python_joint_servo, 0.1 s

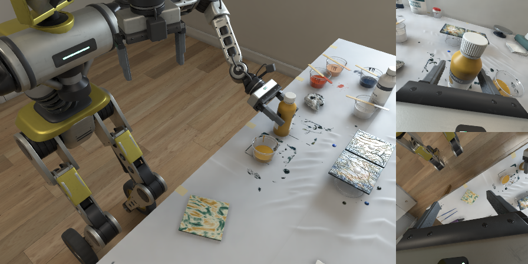R joints 152 0 -118 84 -24 82 83, 338 50 1109, 0 0 -100, 35 94 0, 110. L joints 85 83 -121 106 -38 -27 128, 515 419 825, 94 -3 -34, -3 -100 0, 75. Torso joints 326. Camera 772 -324 1460, -46 55 -69, 77 64 0
right.servo_j([2.656, -0.008, -2.060, 1.467, -0.425, 1.435, 1.446])
right.gripper.move(0.110)
left.servo_j([1.478, 1.450, -2.112, 1.855, -0.669, -0.463, 2.232])
left.gripper.move(0.075)
torso.move(0.326)

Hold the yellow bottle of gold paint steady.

left.gripper.move(0.035)
